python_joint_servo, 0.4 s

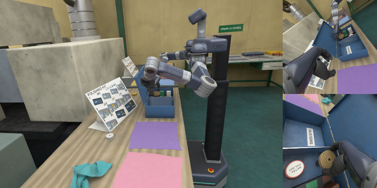R joints 32 80 -104 113 51 -51 42, 395 16 104, 1 0 -100, 61 79 0, 64, tips 15 4 125, 23 83 126, 5 83 125, -10 43 55, -22 42 51. L joints 86 77 -60 78 119 -105 -69, 384 412 269, 6 -17 -98, -32 93 -18, 36, tips 15 -21 124, 24 -72 125, 6 -72 126, -10 -40 66, -22 -39 59. Torso joints 596. Base. Camera 256 1344 603, 18 -92 -35, -98 -17 -8
right.servo_j([0.551, 1.401, -1.807, 1.978, 0.897, -0.896, 0.725])
right.gripper.move(0.064)
right.move_thumb(0.015, 0.004, 0.125)
right.move_index(0.023, 0.083, 0.126)
right.move_middle(0.005, 0.083, 0.125)
right.move_ring(-0.010, 0.043, 0.055)
right.move_little(-0.022, 0.042, 0.051)
left.servo_j([1.498, 1.343, -1.052, 1.360, 2.072, -1.824, -1.204])
left.gripper.move(0.036)
left.move_thumb(0.015, -0.021, 0.124)
left.move_index(0.024, -0.072, 0.125)
left.move_middle(0.006, -0.072, 0.126)
left.move_ring(-0.010, -0.040, 0.066)
left.move_little(-0.022, -0.039, 0.059)
torso.move(0.596)
base.move(0.000, 0.000, 0.000)

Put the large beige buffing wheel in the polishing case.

right.servo_j([0.550, 1.391, -1.814, 1.973, 0.883, -0.893, 0.726])
right.gripper.move(0.049)
right.move_thumb(0.015, 0.022, 0.124)
right.move_index(0.023, 0.073, 0.125)
right.move_middle(0.006, 0.074, 0.123)
right.move_ring(-0.010, 0.044, 0.055)
right.move_little(-0.022, 0.042, 0.050)
left.move_index(0.024, -0.073, 0.125)
left.move_middle(0.006, -0.072, 0.125)
left.move_little(-0.022, -0.039, 0.058)
